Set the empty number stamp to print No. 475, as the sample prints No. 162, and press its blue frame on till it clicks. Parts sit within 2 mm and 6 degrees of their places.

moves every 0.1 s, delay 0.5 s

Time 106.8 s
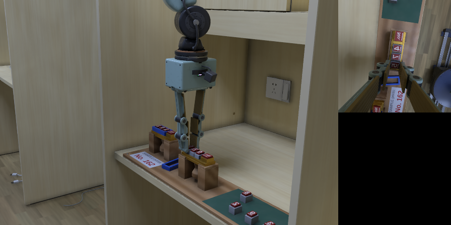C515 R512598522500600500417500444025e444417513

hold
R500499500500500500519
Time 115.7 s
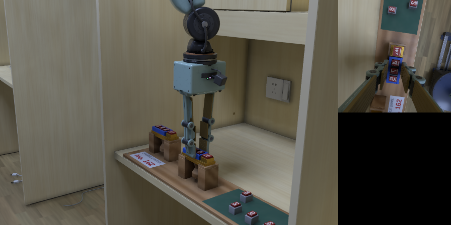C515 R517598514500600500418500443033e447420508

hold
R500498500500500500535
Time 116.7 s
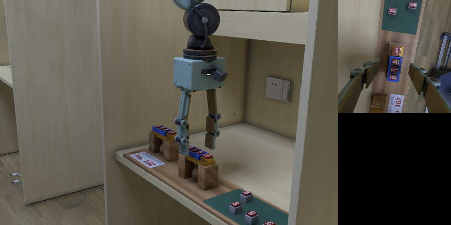C515 R517594514500600500418500443080e445418507

R501491500
hold
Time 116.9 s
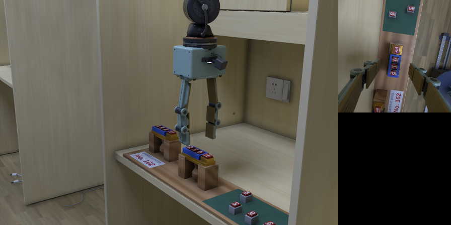C515 R517585514500600500418500443080e442413507

hold
hold
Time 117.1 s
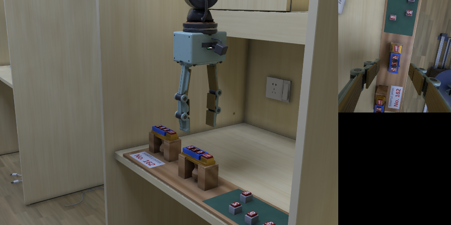C515 R517577515501600500418500443080e437408507

hold
hold
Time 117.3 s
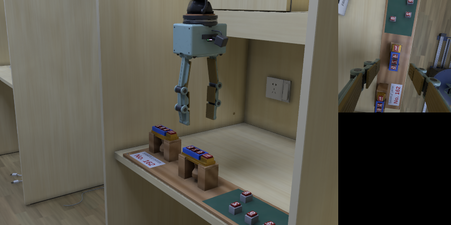C515 R517573515500600500418500443080e435405506

hold
hold
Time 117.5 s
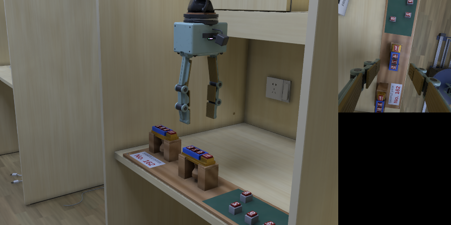C515 R517573514500600500418500443080e434405506

hold
hold
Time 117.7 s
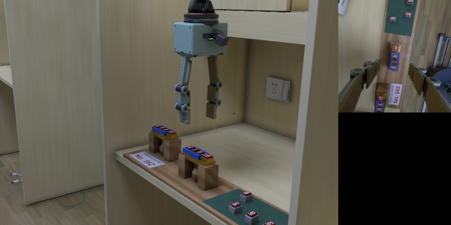C515 R517573514500600500418500443080e435405506

hold
hold
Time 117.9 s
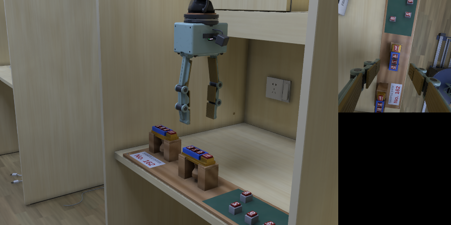C515 R517573514500600500418500443080e435405506

hold
hold
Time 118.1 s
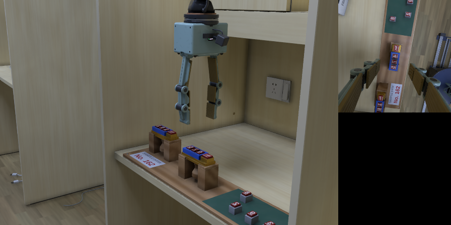C515 R517573514500600500418500443080e435405506

hold
hold
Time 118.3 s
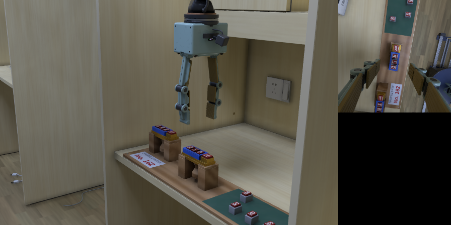C515 R517573514500600500418500443080e435405506

done
